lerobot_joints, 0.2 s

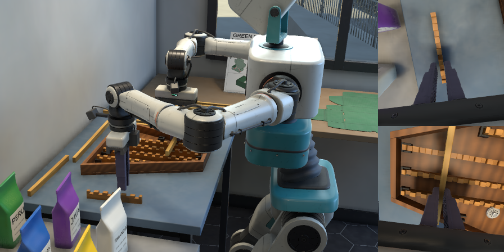R joints 90 16 -86 107 -89 94 4, 367 -7 917, 0 0 -100, 100 -4 0, 10. L joints 95 61 -94 103 -87 90 -139, 454 318 908, 0 -1 -100, -1 -100 1, 16. Torso joints 329. Base. Camera 91 1547 1617, 14 -91 -39, -99 -16 2
{"right_j1.pos": 89.8, "right_j2.pos": 15.7, "right_j3.pos": -85.7, "right_j4.pos": 107.0, "right_j5.pos": -89.0, "right_j6.pos": 94.2, "right_j7.pos": 3.8, "right_grip.pos": 8, "left_j1.pos": 95.1, "left_j2.pos": 61.3, "left_j3.pos": -94.2, "left_j4.pos": 102.8, "left_j5.pos": -87.3, "left_j6.pos": 89.6, "left_j7.pos": -138.9, "left_grip.pos": 13, "t1.pos": 329.5, "forward.pos": 0.0, "left.pos": 0.0, "turn_left.pos": 0.0}

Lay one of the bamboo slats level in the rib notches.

{"right_j1.pos": 89.0, "right_j2.pos": 15.9, "right_j3.pos": -86.3, "right_j4.pos": 107.1, "right_j5.pos": -90.2, "right_j6.pos": 93.3, "right_j7.pos": 4.1, "right_grip.pos": 0, "left_j1.pos": 95.2, "left_j2.pos": 61.2, "left_j3.pos": -94.2, "left_j4.pos": 102.9, "left_j5.pos": -87.4, "left_j6.pos": 89.6, "left_j7.pos": -138.7, "left_grip.pos": 13, "t1.pos": 329.5, "forward.pos": -0.2, "left.pos": 0.0, "turn_left.pos": 0.0}
